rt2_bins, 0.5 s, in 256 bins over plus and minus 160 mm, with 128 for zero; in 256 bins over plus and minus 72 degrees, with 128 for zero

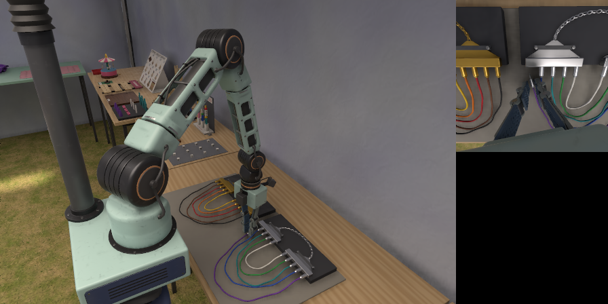R 399 148 30, -1 0 -100, 27 -96 0, 16. Base. Camera -49 -586 791, 40 79 -47, 89 -46 -1

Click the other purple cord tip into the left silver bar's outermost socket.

0 128 127 125 128 128 128 255 128 128 128
